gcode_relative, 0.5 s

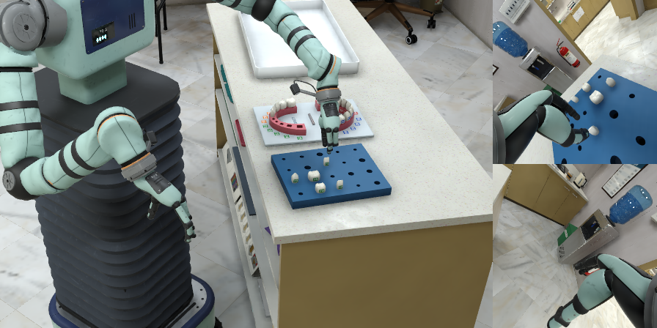R 476 -277 207, -1 0 -100, 100 0 -1, 81, tips 13 -10 103, 18 89 104, 3 90 105. L 488 298 82, 0 0 -100, -75 66 0, 10, tips 13 -23 104, 13 -55 106, 6 -36 62. Base. Camera 1155 -958 999, -49 66 -57, 81 59 0

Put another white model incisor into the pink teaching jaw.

T2 G91 G1 X-1.0 Y-0.1 Z-14.0 A-0.1 B0.2 C0.1 S9.8
